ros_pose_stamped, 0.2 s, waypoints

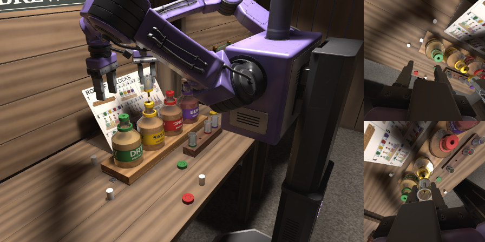R 499 66 329, -1 0 -100, -64 -77 1, 34. L 490 269 345, 0 0 -100, 26 -97 0, 56. Base. Camera -190 795 671, 52 -72 -46, -81 -58 -1
right_pose: {position: {x: 0.4988, y: 0.0659, z: 0.3289}, orientation: {x: 0.941, y: -0.338, z: -0.003, w: 0.003}}
right_gripper: {position: 0.0338}
left_pose: {position: {x: 0.4904, y: 0.2694, z: 0.3455}, orientation: {x: 0.991, y: 0.130, z: -0.001, w: 0.000}}
left_gripper: {position: 0.0561}
base: {forward: 0.0000, left: 0.0000, turn_left: 0.000}

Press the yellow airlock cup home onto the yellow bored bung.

right_pose: {position: {x: 0.5001, y: 0.0674, z: 0.3225}, orientation: {x: 0.941, y: -0.338, z: -0.002, w: 0.001}}
right_gripper: {position: 0.0002}
left_pose: {position: {x: 0.4900, y: 0.2688, z: 0.3459}, orientation: {x: 0.991, y: 0.130, z: -0.001, w: 0.000}}
